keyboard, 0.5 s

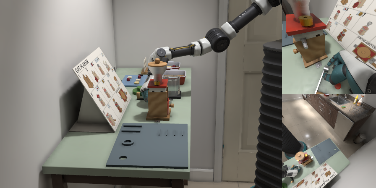R 49 591 1620, 35 87 -35, -83 11 -55, 16, tips 15 25 124, 15 69 125, 6 43 74, -10 40 66, -22 39 59. Base. Camera 609, -1 32 95, 100 4 0

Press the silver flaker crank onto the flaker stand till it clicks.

> f1 x9 thumb 0 7 0 index 0 -5 0
